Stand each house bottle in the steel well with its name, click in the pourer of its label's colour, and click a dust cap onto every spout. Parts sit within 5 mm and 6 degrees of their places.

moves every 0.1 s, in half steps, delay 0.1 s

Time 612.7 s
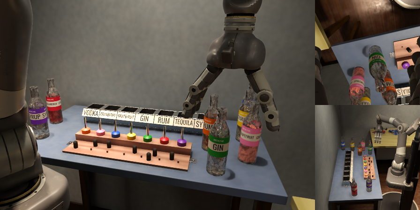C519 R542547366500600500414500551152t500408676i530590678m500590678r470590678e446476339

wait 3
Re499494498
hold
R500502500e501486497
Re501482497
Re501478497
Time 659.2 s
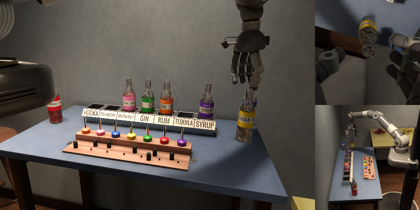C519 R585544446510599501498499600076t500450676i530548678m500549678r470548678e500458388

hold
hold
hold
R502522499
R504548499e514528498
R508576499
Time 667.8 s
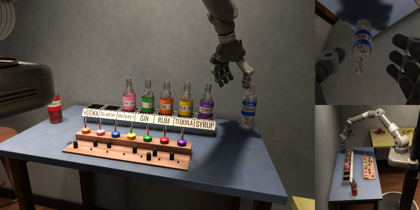C519 R583550468535591523446500584075t500450675i530549678m500549678r470549678e498452383

R540496494506482492500
R519496500
hold
hold
R498500501500500500500
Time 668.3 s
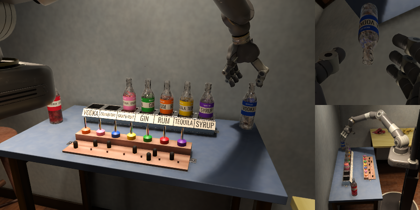C519 R592548467536588531434500575075t500450675i530549678m500549678r470549678e502458378

hold
hold
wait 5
R507520508
R516542516
R527568525
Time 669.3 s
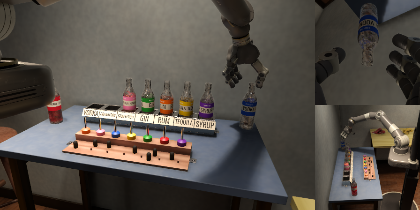C519 R593551469536588532434500575075t500450675i530549678m500549678r470549678e502459379

R534580529
R532582530
R529572526
R523552518
R514532510
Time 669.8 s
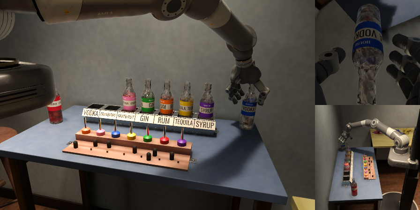C519 R601572476535588531434500575075t500450675i530549678m500549678r470549678e505481391

R506514506
hold
hold
hold
R501500497
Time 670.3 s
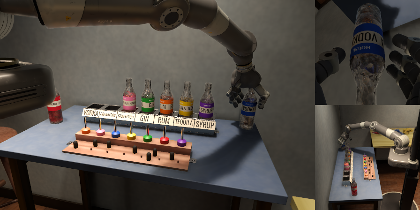C519 R603574477536588531434500575075t500450675i530549678m500549678r470549678e504487394

hold
hold
R502500499
hold
hold
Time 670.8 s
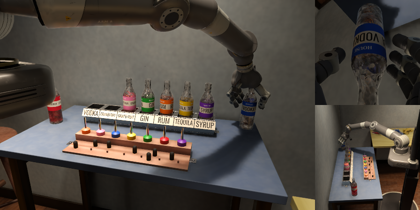C519 R603575477536588531434500575075t500450675i530549678m500549678r470549678e505488394

hold
Rt500504500i500496500m500496500r500496500
Rt500512500i500488500m500488500r500488500
Ri500488500m500488500r500488500
Rt500512500i500488500m500488500r500488500
Rt500512500i500488500m500501500r500487500
Rt500507501i500488500r500487500
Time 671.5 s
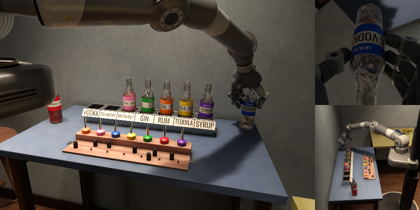C519 R603575477536588532434500575054t500461676i530536678m500538678r470536678e505488394

Rt500501500i500497500m500498500r500498500
Rt500506498i500500499m500490499r500500499
Rt500514496i500496498m500485498r500497498
Rt500521493i500492497m500484497r500492497
R500496500t500520494
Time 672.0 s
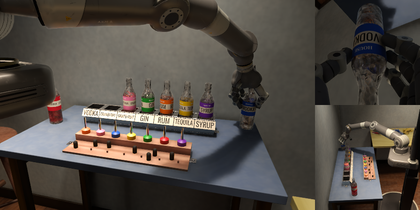C519 R603575477536588531434500575052t500464676i530530677m500540679r470528678e505488394

R498480501t500521494i500491498m500482497r500492498
R500464500i500491498m500482496
R499466498
R499482498m500481496
hold
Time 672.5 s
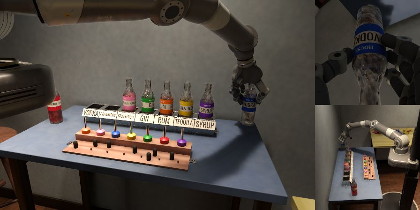C519 R603570477536588531434500575051t500466675i530529677m500540679r470527677e504484393

hold
hold
hold
R498496501
hold
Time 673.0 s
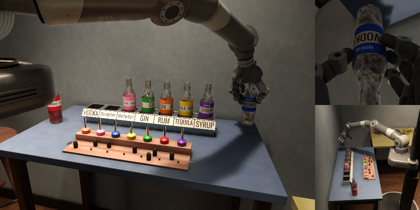C519 R603570477536588531434500575051t500466675i530529677m500540679r470527677e504484394

R497494499
hold
hold
hold
R489482491500502500500e507478477
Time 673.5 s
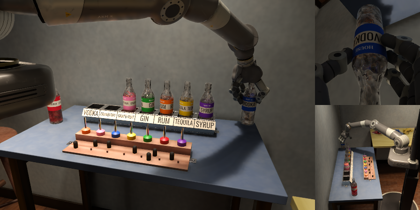C519 R603569477536588531434500575051t500466675i530529677m500540679r470527677e504484393

R476466478500504500500e506442458
R465452461500506500500
R451450452500508500500
R441446447501510502500
R433442441501512502500
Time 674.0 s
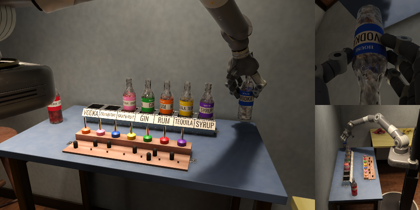C519 R594559468539587530439500579051t500466675i530529677m500540679r470527677e504466382

R424440440499514503500
R417444444499514503500
R415448449499514503500e444406468
R410452453499514503500
R404458461499514503500
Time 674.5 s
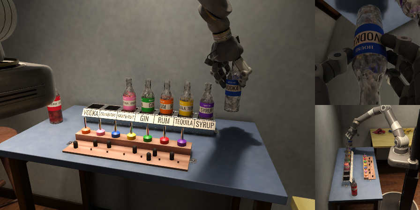C519 R572545453542588524450500586051t500466675i530529677m500540679r470527677e491436371

R397466472499514503500
R392476484499514503500
R389486495501516502500
R388494504501516502500
R389500512499514503500
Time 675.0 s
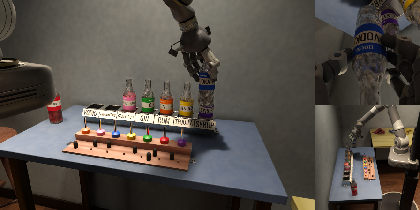C519 R543538447544588519462499593051t500466675i530529677m500540679r470527677e469416372

R388506519499514503500e448476529
R390510522498516501500e457484530
R393512528498516501500
R392514530501516502500
R392512530501514502500
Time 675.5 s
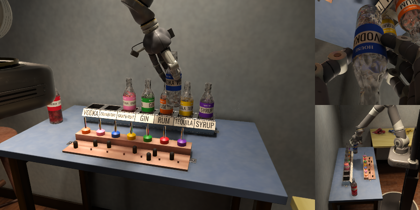C519 R513541452546588512476499597051t500466675i530529677m500540679r470527677e455409381

R394512529501514502500
R395510531501516502500
R393508534499516503500
R393508534498514501500
R396508537500514500500e489514543
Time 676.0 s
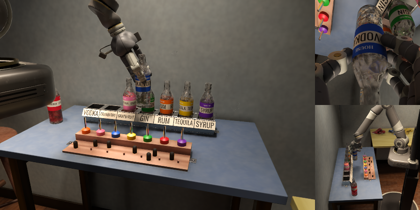C519 R483545461546589505491499600051t500466675i530529677m500540679r470527677e447409391

R398508543501514502500
R401508546501516502500
R404510554501516502500
R406512559500514500500
R412516566500514500500
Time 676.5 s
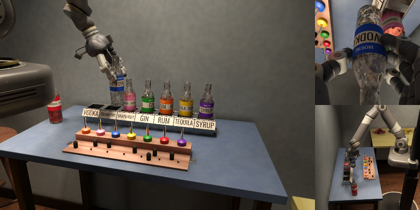C519 R456548474546589499506498600051t500466675i530529677m500540679r470527677e443415406

R415518569503514501500e483550572
R418518572503514501500
R423518575503514501500
R433516567501512502500
R449512552500508500500
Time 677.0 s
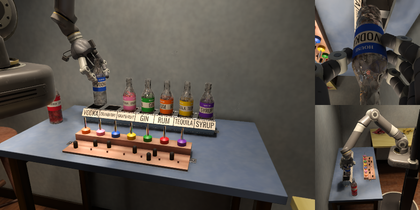C519 R433553494545589492520498598051t500466675i530529677m500540679r470527677e436429426

R472506530502504499500
hold
hold
hold
R498498501
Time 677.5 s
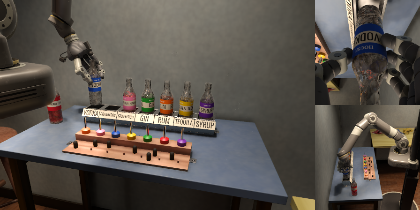C519 R428555499545589491523498597051t500466675i530529677m500540679r470527677e431435433

R498506501
R500518500
R500534500
R500552500e507532523
R500558500
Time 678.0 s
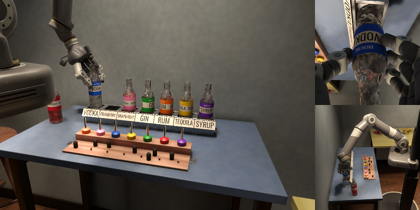C519 R427561499545589491523498597051t500466675i530529677m500540679r470527677e431438435

R502552499
R499536498
R499522498
R500508500
R500500500
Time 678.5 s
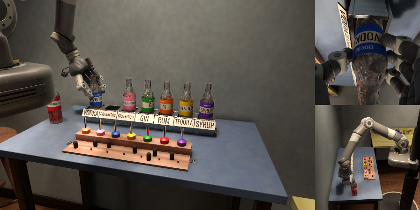C519 R428573499545589491523498597051t500466675i530529677m500540679r470527677e432445440

hold
hold
hold
R500502500t500515496i500494499m500485497r500495499
Rt500505499i500498500m500495499r500498500
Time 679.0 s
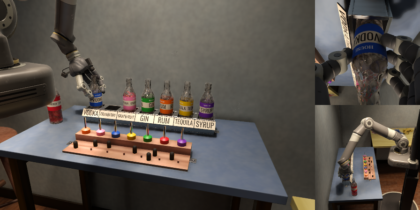C519 R428573499545589492523498597051t500466675i530529677m500540679r470527677e432446440

Rt500499500i500501500m500501500r500501500
R497496499t500498500i500502500m500502500r500502500
R496482499t500497500i500503500m500503500r500503500
R490464501501500504500t500496500i500504500m500504500r500504500
R469448501503502510500t500487500i500515500m500511500r500518500
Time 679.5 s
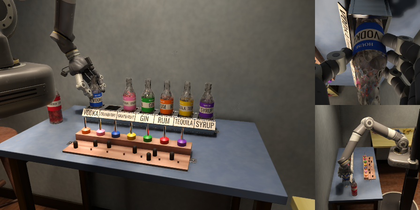C519 R427571500544589492523498597057t500463675i530532678m500543679r470530678e432445440

R448438500503502516500t500487500i500516500r500521499
R429438493503500522500m500505499r500515500e513464469
R417442482504500526500m500498499r500506500e519464467
R413450471505500528500e521464466
R411458465505500530500m500498500
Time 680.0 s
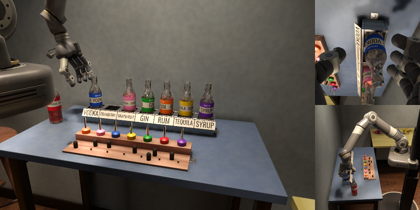C519 R409555497527596495524498597076t500450675i530548678m500550678r470549678e434435432

R409462466505500530500
R413464469503500530500
R429472474502500525500
R452480482502502518500
R474492490
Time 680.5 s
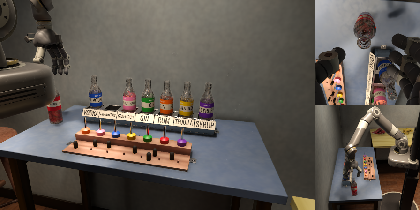C519 R386545489503600500524500597076t500450675i530548678m500549678r470549678e438427424

hold
hold
hold
hold
hold
